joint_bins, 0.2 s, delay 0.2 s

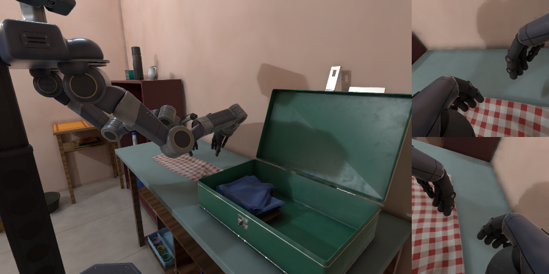R joints 32 54 -35 49 69 -85 -53, 591 -226 98, -18 20 -96, 61 79 5, 63, tips 15 8 125, 21 86 125, 4 86 125, -13 87 122, -28 89 109. L joints -30 47 -40 64 -12 -92 98, 519 -146 99, 17 -20 -96, -85 -53 -4, 64, tips 15 -7 124, 21 -86 125, 4 -86 125, -13 -87 121, -28 -89 109. Torso joints 592. Base. Camera -139 -880 450, 69 67 -28, 69 -72 -3

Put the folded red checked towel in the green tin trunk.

127 129 128 127 128 128 128 169 128 128 128 128 128 128 128 128 128 128 128 128 128 128 128 128 128 128 127 128 129 128 169 128 128 128 128 128 128 128 128 128 128 128 128 128 128 128 128 113 87 152
